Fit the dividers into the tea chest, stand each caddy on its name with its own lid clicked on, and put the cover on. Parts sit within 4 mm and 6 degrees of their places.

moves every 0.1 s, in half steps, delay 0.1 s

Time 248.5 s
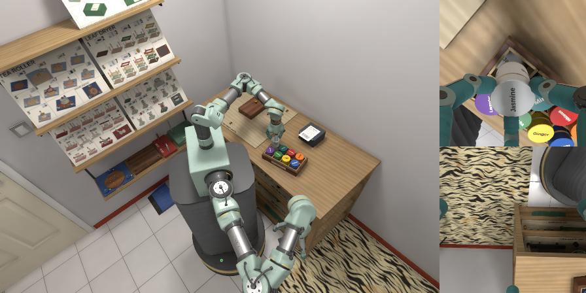C549 R537760347500600500483500599143t500418647i571541647m429541647e496724295 L541796506501600500588499547042t500528646i525486645m475484645e500727563

L497552501
L497546501
L497530501
hold
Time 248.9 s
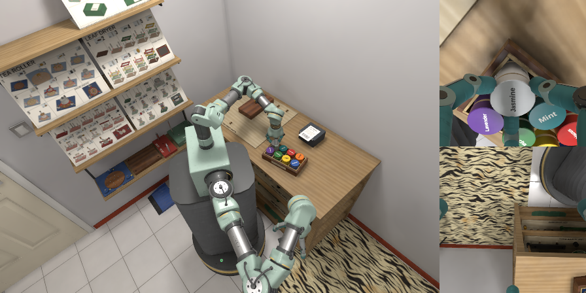C549 R537760347500600500483500599143t500418647i571541647m429541647e496724295 L541804506501600500588499547042t500528646i525486645m475484645e500732563

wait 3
Lt500486495i484509493m517510493
Lt500499500i499500500m501500500
Lt500501500i501499500m499499500
Lt500503500i502499500m498499500
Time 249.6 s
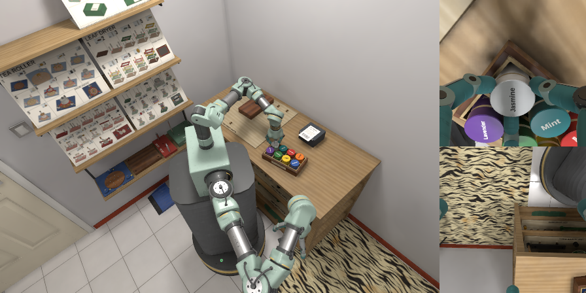C549 R537760347500600500483500599143t500418647i571541647m429541647e496724295 L541807506502600500588499547044t500529646i526485646m474483646e500733563

Lt500503500i502499500m497499500
Lt500505500i504498500m496498500
Lt500505500i504498500m496499500
hold
Li502499501m498500501
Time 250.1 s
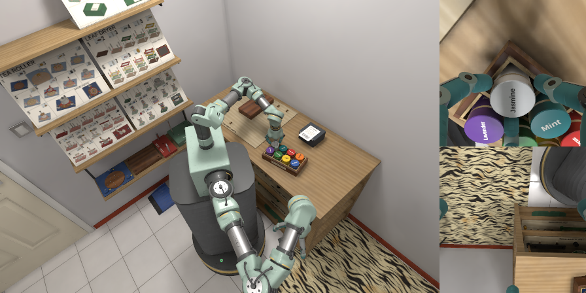C549 R537760347500600500483500599143t500418647i571541647m429541647e496724295 L541807507501600500588499547054t500535646i530483646m470481646e500733563

Li501499501
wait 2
L498474499t500493501i495502500m504503500
L497450501t500490501
L498416506t500495500i495503500m505503500
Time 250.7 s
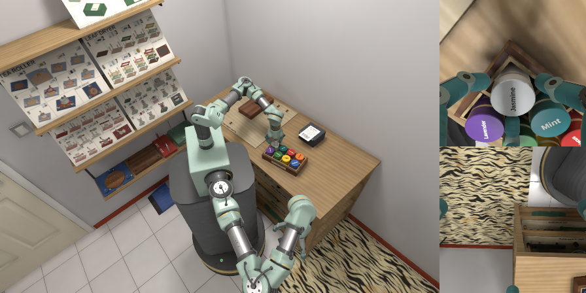C549 R537760347500600500483500599143t500418647i571541647m429541647e496724295 L541806506501600500588499547053t500533647i530483647m470482647e500733563

L495400517t500496500i496503500m505503500e485438511
L489414554i496503500m505503500
L480442591t500495499i496503499m504503499
L473470625t500487495i486508494m514508494
